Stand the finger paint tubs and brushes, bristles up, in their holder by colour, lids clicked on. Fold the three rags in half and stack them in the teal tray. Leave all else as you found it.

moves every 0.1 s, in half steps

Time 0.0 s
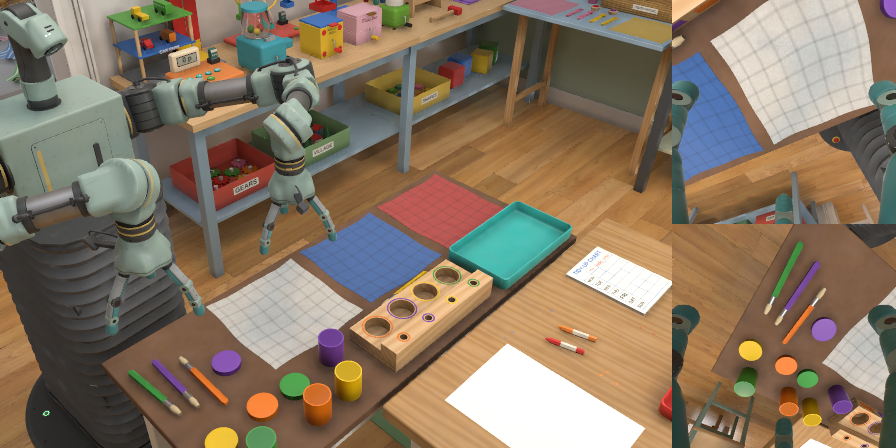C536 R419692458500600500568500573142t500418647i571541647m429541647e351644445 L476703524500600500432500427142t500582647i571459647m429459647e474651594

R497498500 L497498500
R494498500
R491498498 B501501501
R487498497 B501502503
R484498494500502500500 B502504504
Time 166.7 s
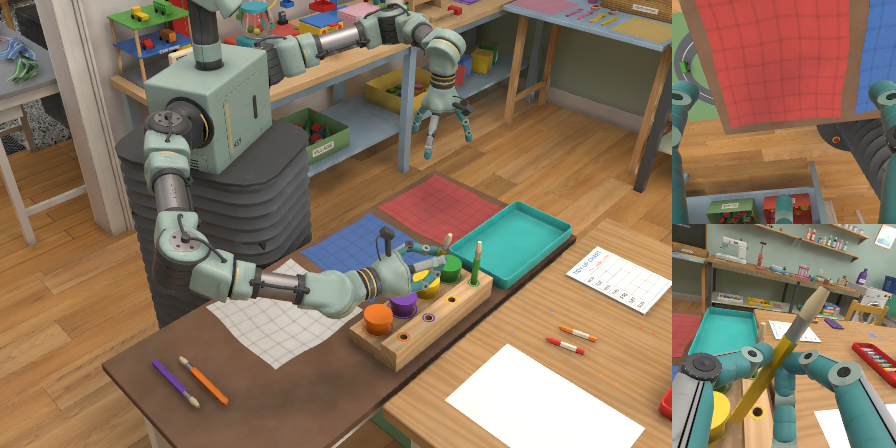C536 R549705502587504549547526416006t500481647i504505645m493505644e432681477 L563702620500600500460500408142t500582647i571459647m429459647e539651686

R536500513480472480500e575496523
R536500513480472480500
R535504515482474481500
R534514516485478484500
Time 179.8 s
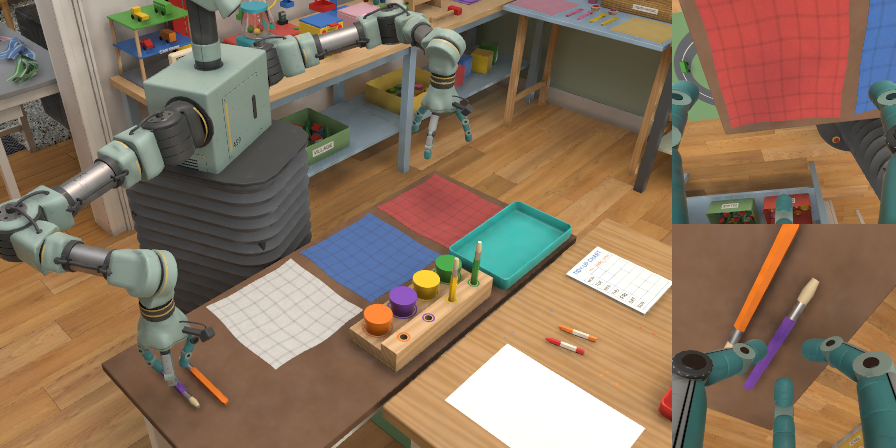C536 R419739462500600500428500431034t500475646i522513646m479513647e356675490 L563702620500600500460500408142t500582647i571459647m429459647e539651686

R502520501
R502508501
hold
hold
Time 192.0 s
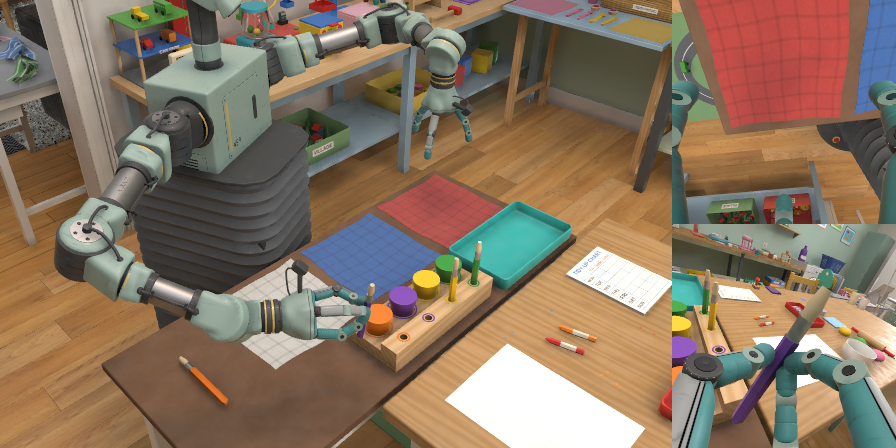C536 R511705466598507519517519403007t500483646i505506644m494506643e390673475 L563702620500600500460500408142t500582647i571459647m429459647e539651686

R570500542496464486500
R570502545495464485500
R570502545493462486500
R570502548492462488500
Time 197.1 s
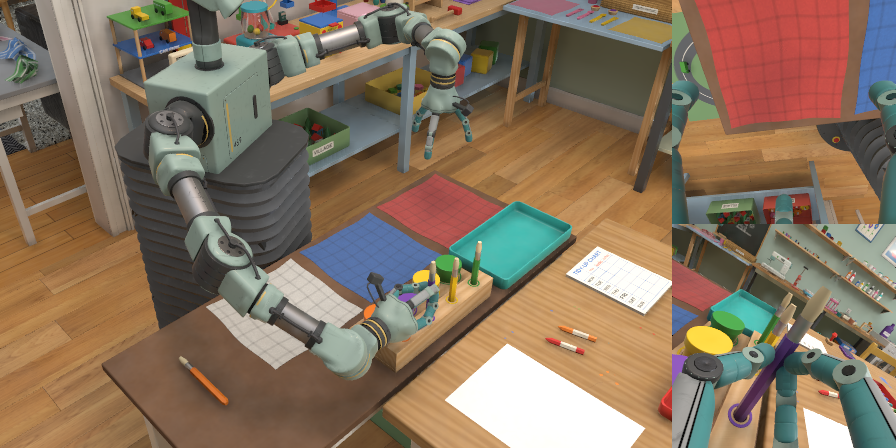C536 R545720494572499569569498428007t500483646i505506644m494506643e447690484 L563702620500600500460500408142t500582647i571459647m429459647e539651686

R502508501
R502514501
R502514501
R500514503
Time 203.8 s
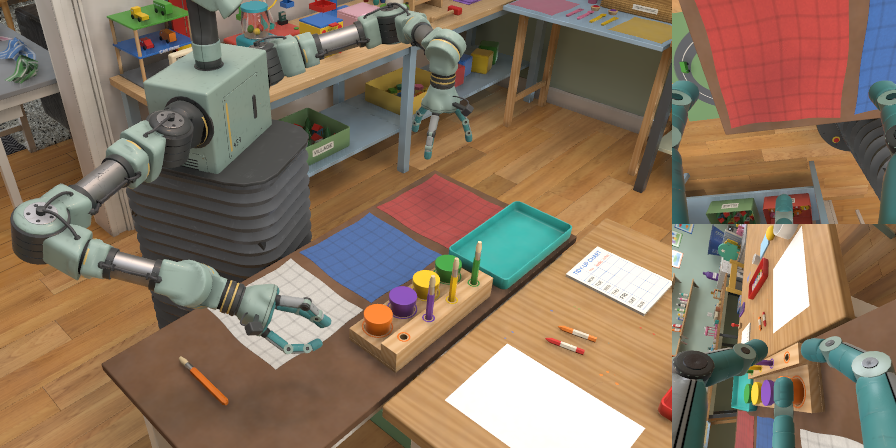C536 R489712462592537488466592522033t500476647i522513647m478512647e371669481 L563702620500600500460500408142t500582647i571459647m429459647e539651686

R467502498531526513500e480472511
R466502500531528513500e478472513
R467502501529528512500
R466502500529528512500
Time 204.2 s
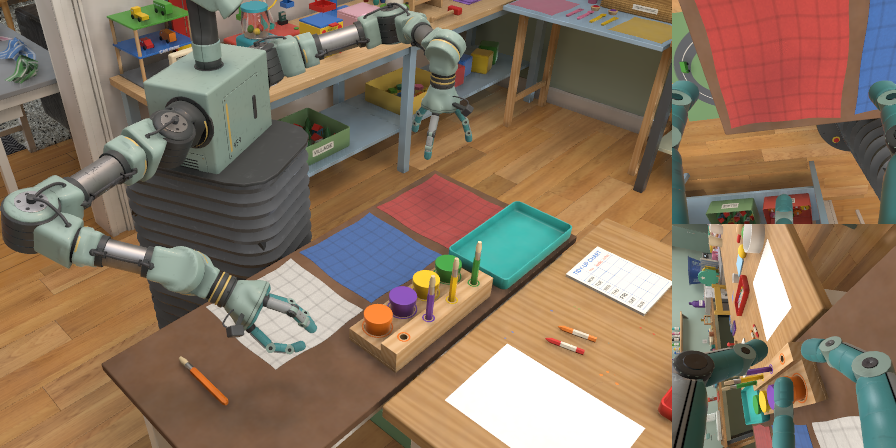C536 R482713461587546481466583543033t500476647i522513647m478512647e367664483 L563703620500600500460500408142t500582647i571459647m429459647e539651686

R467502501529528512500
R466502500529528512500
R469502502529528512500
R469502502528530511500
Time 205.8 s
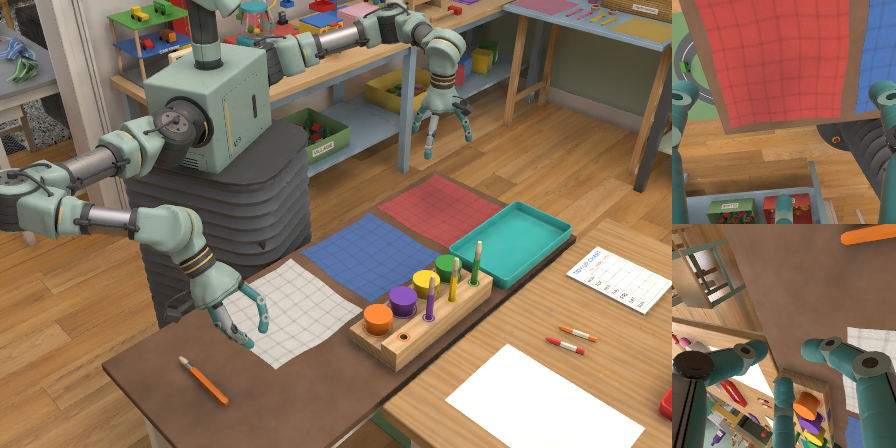C536 R457716462550582471506530595033t500476647i522513647m478512647e360657488 L563702620500600500460500408142t500582647i571459647m429459647e539651686

R472504510525532514500
R472506510524532513500
R472506510522532514500
R472506510522534514500
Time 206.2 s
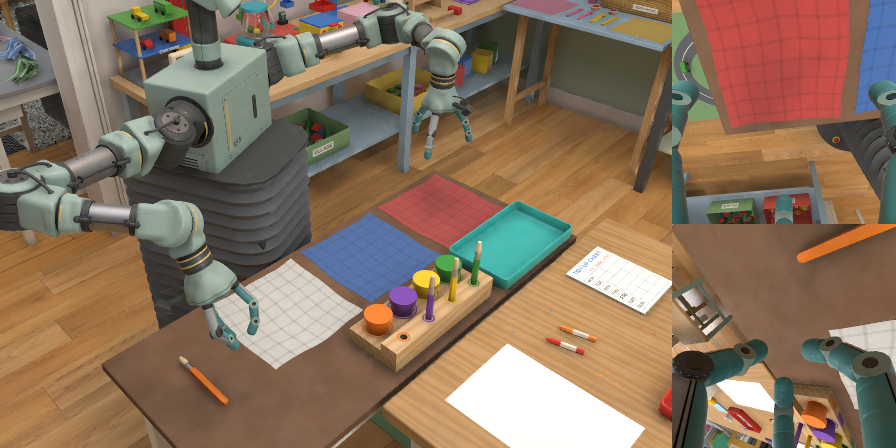C536 R452718464540588474521519596033t500476647i522513647m478512647e361656488 L563702620500600500460500408142t500582647i571459647m429459647e539651686

R474506512524534515500
R475506513524534515500
R477506512522532517500
R477506512521532516500
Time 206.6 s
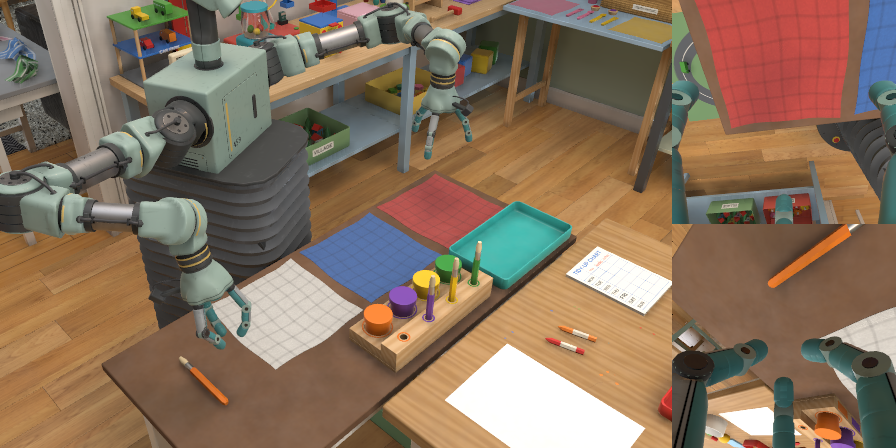C536 R447719466527594480539508592033t500476647i522513647m478512647e363656486 L563702620500600500460500408142t500582647i571459647m429459647e539651686

R477508512520532517500
R478508513521532518500
R478508513521532518500
R478506513521532518500
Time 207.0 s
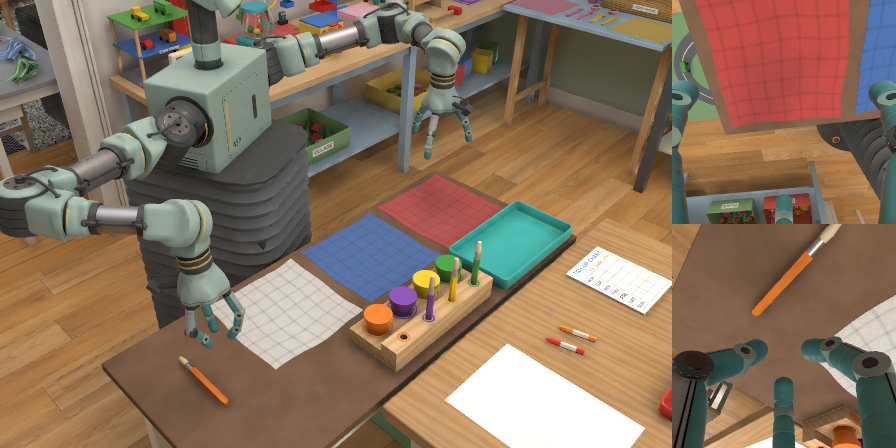C536 R442721468513599489557501582033t500476647i522513647m478512647e366658485 L563702620500600500460500408142t500582647i571459647m429459647e539651686

R478508513520532520500
R477514512518530519500
R472526510515526516500
R465548507511518512500
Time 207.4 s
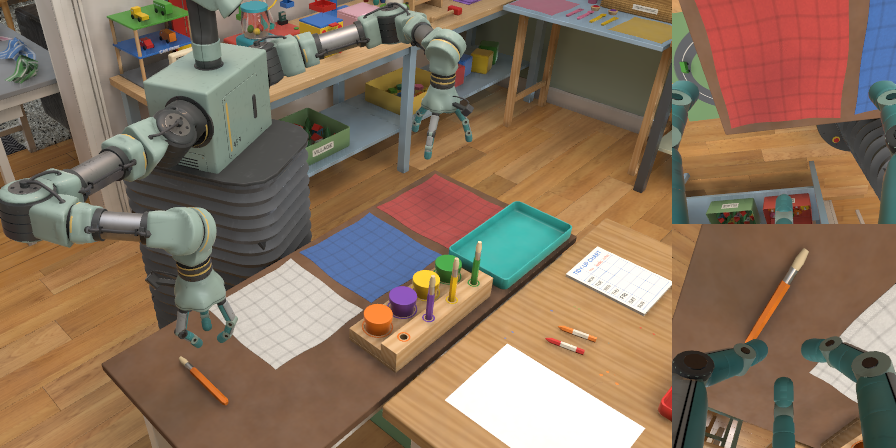C536 R437723470503600498569500572033t500476647i522513647m478512647e368659483 L563702620500600500460500408142t500582647i571459647m429459647e539651686

R458568503
R462578501
R475576502
R490564502
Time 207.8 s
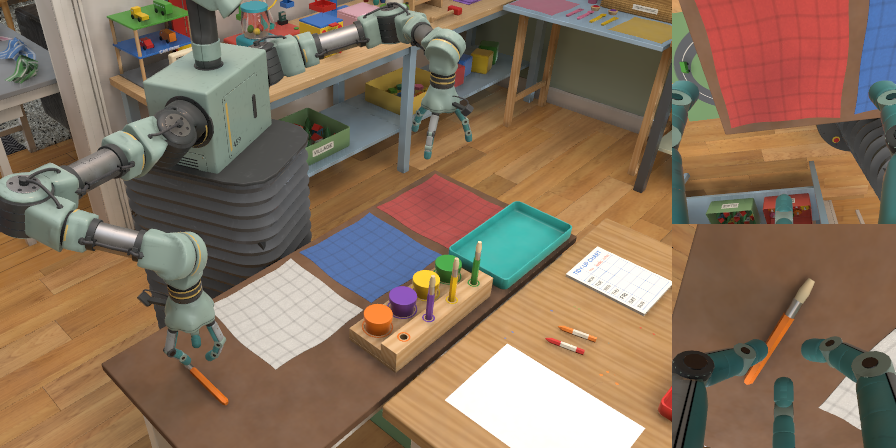C536 R430737470500600500572500569033t500476647i522513647m478512647e366657485 L563702620500600500460500408142t500582647i571459647m429459647e539651686

R499550502
R503532500
hold
hold
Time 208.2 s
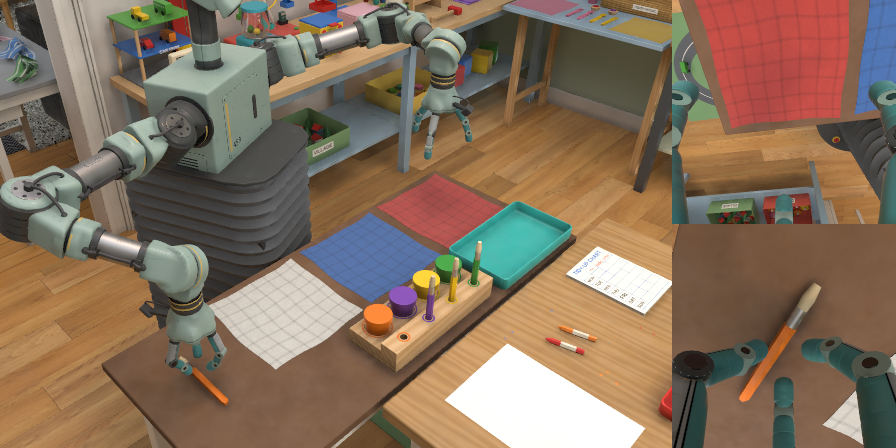C536 R430742470500600500572500569033t500476647i522513647m478512647e367659484 L563702620500600500460500408142t500582647i571459647m429459647e539651686

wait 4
R503498500
hold
hold
hold
R504506501
R504512501
R504518501
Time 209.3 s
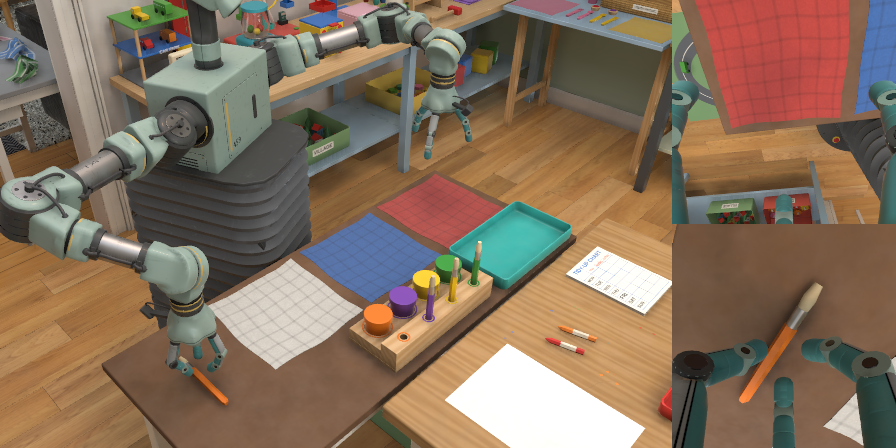C536 R430743470500600500572500569033t500476647i522513647m478512647e367659484 L563702620500600500460500408142t500582647i571459647m429459647e539651686

R504518501
R503520503
R503520503
R503520503
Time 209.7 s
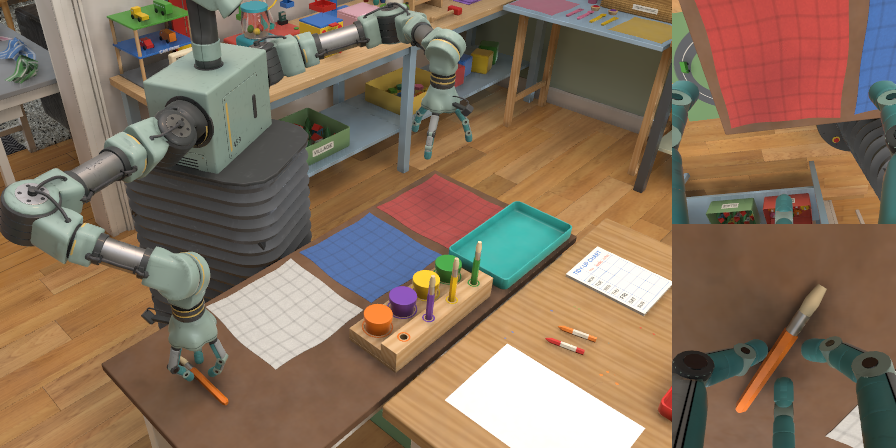C536 R430746470500600500572500569033t500476647i522513647m478512647e368660483 L563702620500600500460500408142t500582647i571459647m429459647e539651686

R504518501
R504518501
R503516500
R502510501
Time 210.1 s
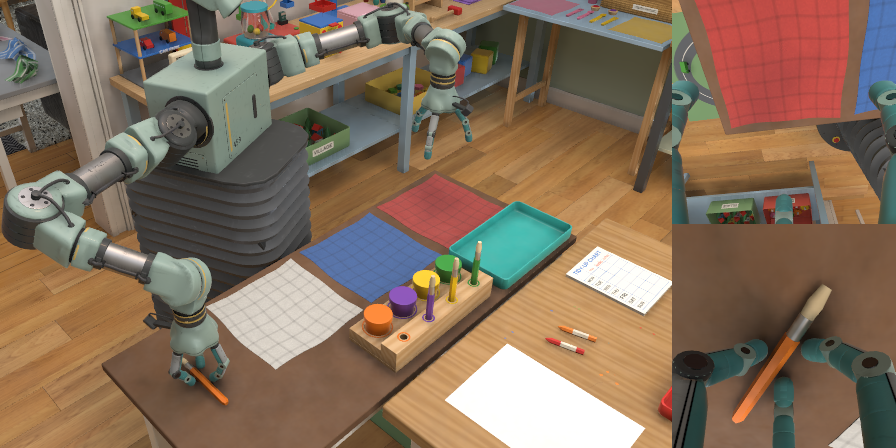C536 R431749470500600500572500569033t500476647i522513647m478512647e369661483 L563702620500600500460500408142t500582647i571459647m429459647e539651686

hold
hold
Rt500505500i496497500m504498500
hold
Rt500506500i496497500m504498500
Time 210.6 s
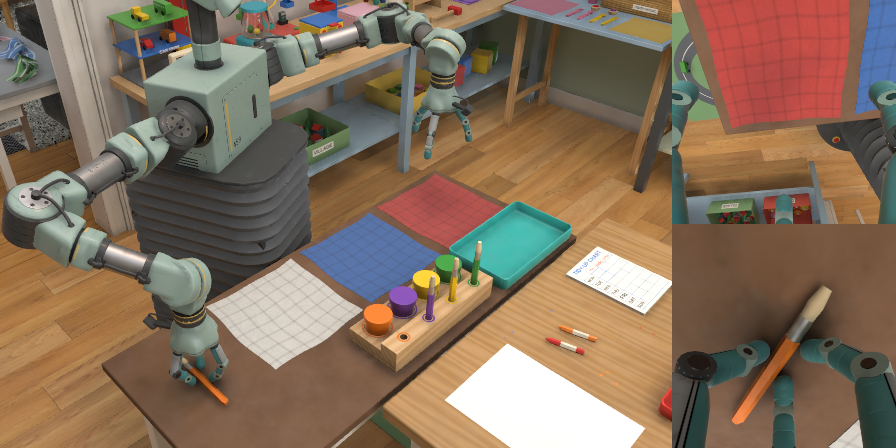C536 R430750470500600500572500569030t500478647i521512647m480511647e369661483 L563702620500600500460500408142t500582647i571459647m429459647e539651686

Rt500505500i495497500m504498500
Rt500505500i495497500m504498500
Rt500501500i495497500m505497500
Ri494496499m500500499
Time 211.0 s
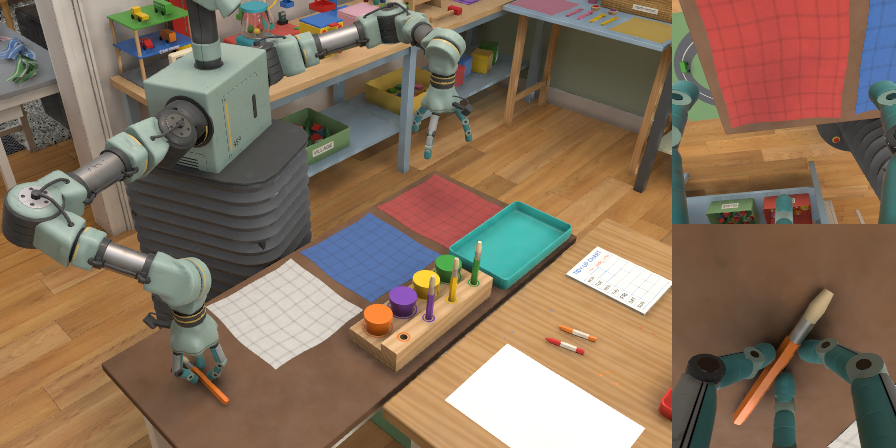C536 R430749470500600500572500569023t500483647i519511648m484510647e369661483 L563702620500600500460500408142t500582647i571459647m429459647e539651686

Ri493496498m499500499
Rt500500499
Ri493496499
hold
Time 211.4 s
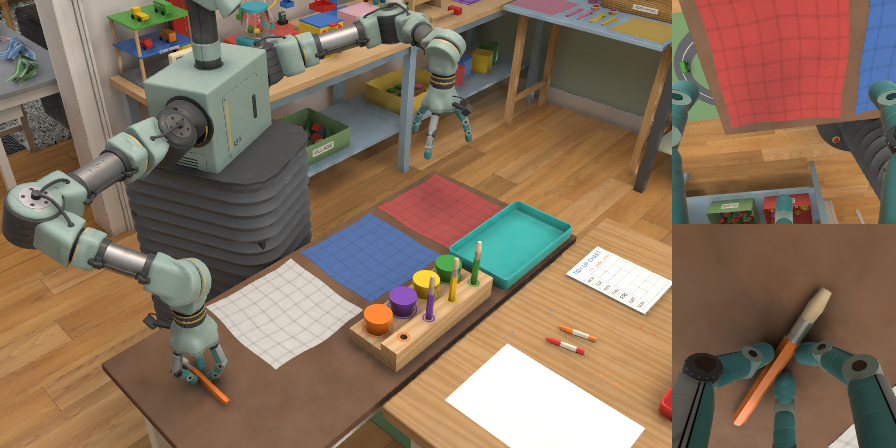C536 R430750470500600500572500569021t500481647i516510647m484510646e369662483 L563702620500600500460500408142t500582647i571459647m429459647e539651686

hold
Ri497498499m500499500
Rt500508497i490493494m508495496
Rt500514493i482489488m516490491
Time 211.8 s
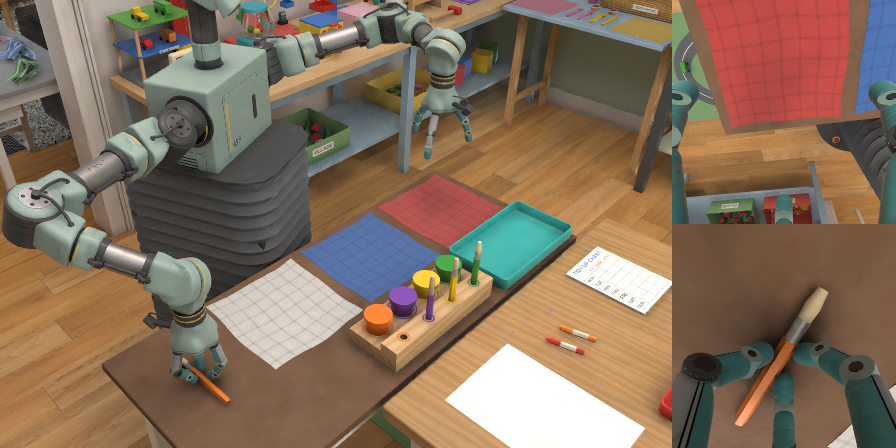C536 R430749470500600500572500569021t500481647i515509648m484510646e369662483 L563702620500600500460500408142t500582647i571459647m429459647e539651686

Rt500518491i479487486m520488488
Ri486488490m513490492
Ri488489491m511491492
hold
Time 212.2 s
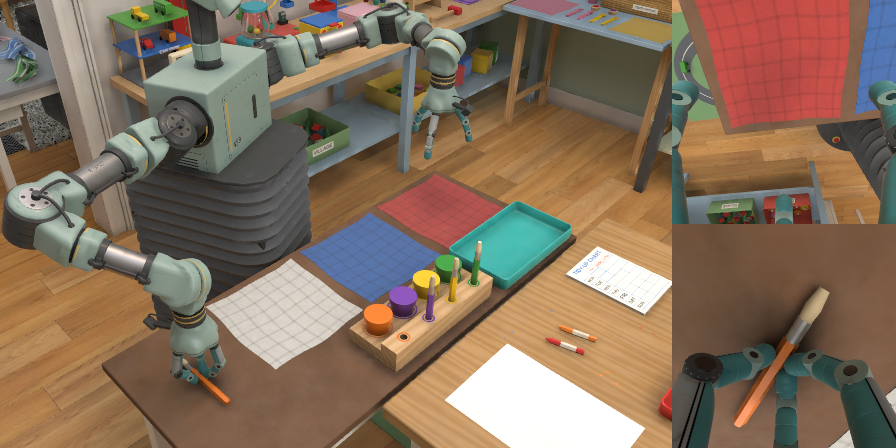C536 R430750470500600500572500569007t500483646i505507643m493507642e369662483 L563702620500600500460500408142t500582647i571459647m429459647e539651686

hold
R503496503
R503490503
R503484503
R502482501
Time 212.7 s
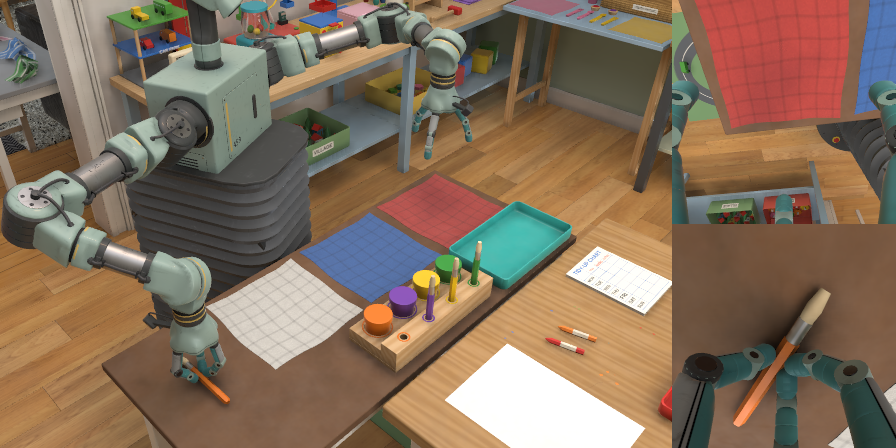C536 R430749470500600500572500569007t500483646i504507643m493507642e369661483 L563702620500600500460500408142t500582647i571459647m429459647e539651686

R502482501
R503484500
R504484501
R504484501
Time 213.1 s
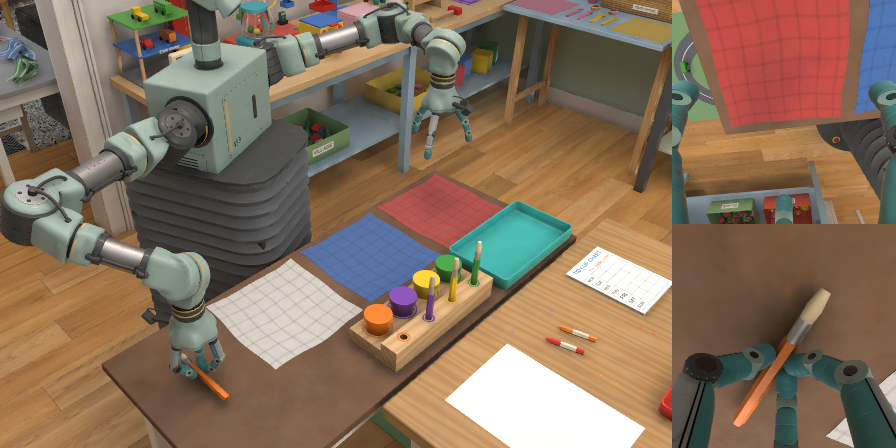C536 R430746470500600500572500569007t500483646i504507643m493507642e368660483 L563702620500600500460500408142t500582647i571459647m429459647e539651686

hold
hold
hold
hold
R502478501e493500505
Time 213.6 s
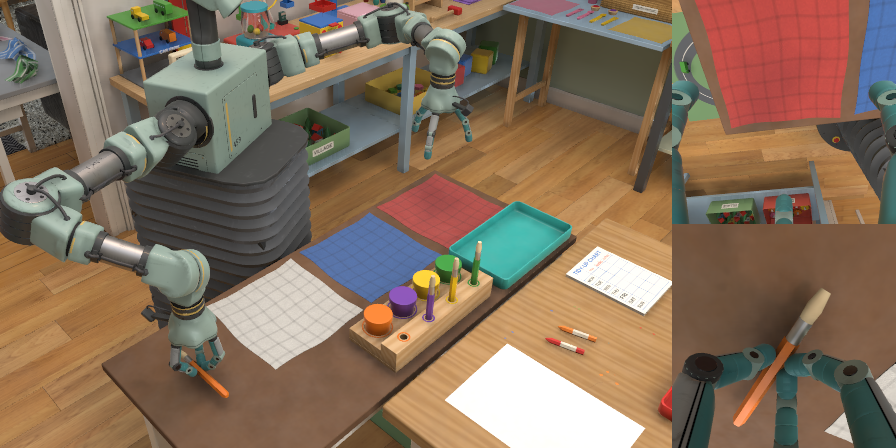C536 R430745470500600500572500569007t500483646i504507643m493507642e368660483 L563702620500600500460500408142t500582647i571459647m429459647e539651686

R504456501
R510426501
R519410503
R533404502
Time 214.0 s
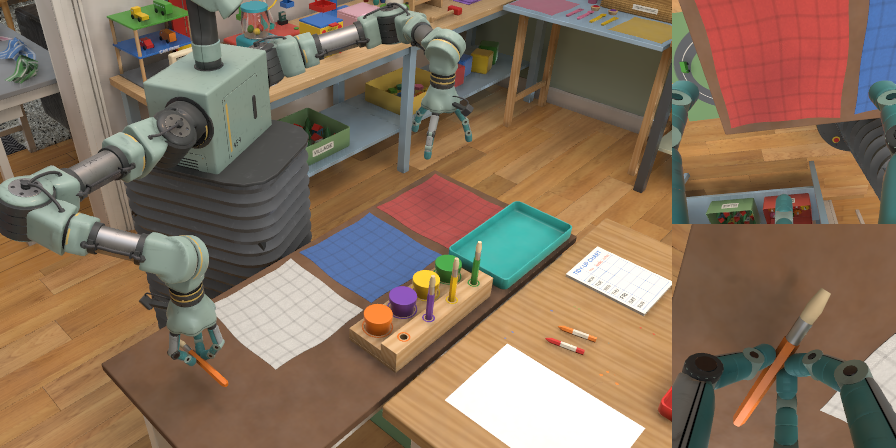C536 R431737470500600500572500569007t500483646i504507643m493507642e366658484 L563702620500600500460500408142t500582647i571459647m429459647e539651686

R544408501503502500500
R549426492507510495500
R547446485512518492500
R541466477516526488500
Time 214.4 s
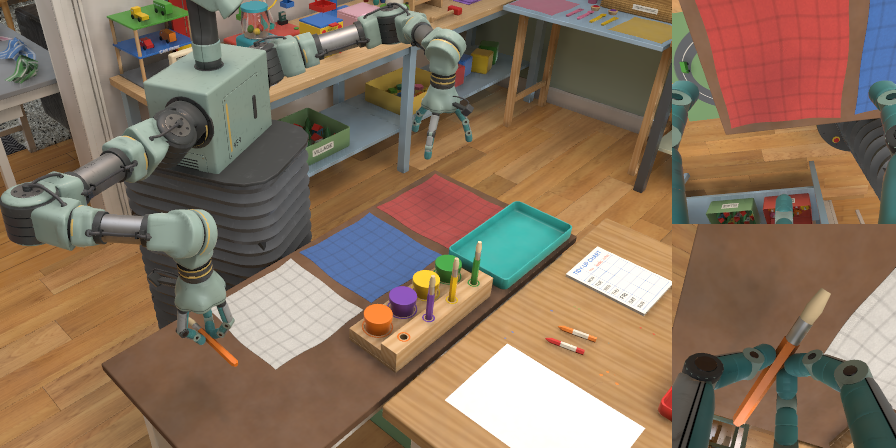C536 R438721469503600503575496566007t500483646i504507643m493507642e370661482 L563702620500600500460500408142t500582647i571459647m429459647e539651686

R539478476520528486500
R536482473522530484500
R538484475522530484500
R537484476522530484500
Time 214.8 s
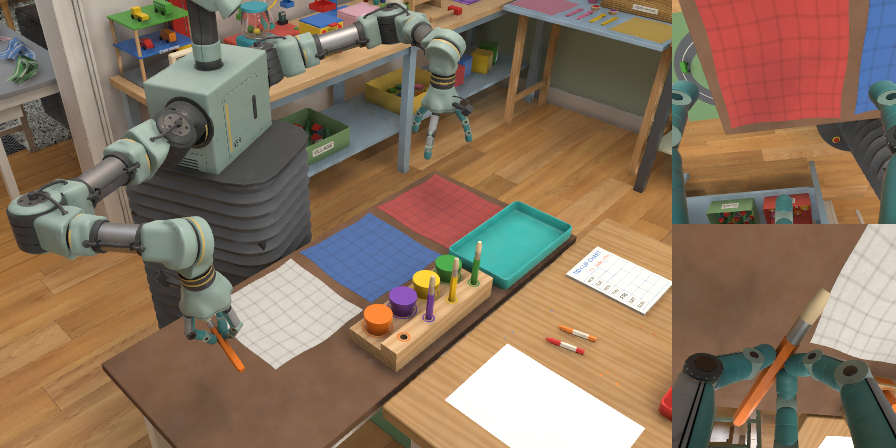C536 R445718465513598514584482551007t500483646i504507643m493507642e373663481 L563702620500600500460500408142t500582647i571459647m429459647e539651686

R538484478522530484500
R540486479524528484500
R540486479524528484500
R541486480526526485500
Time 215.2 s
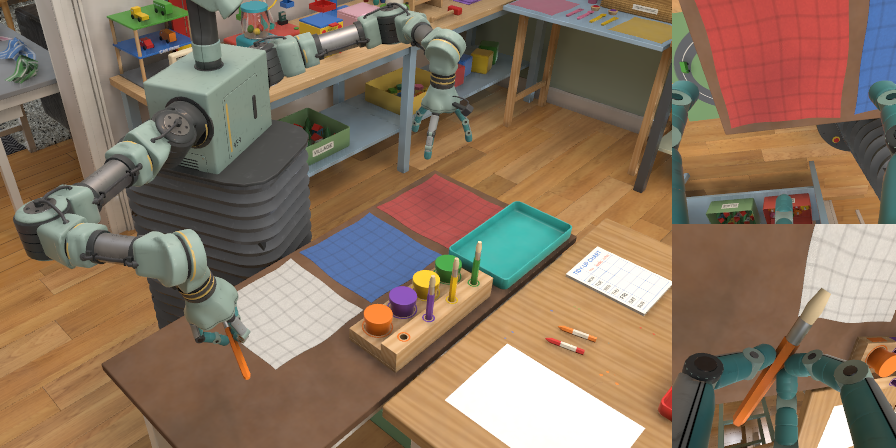C536 R451715461525594525589468532007t500483646i504507643m493507642e376666479 L563702620500600500460500408142t500582647i571459647m429459647e539651686

R541486480526526485500
R543486481526526485500
R544486483529526485500
R544486486529524485500
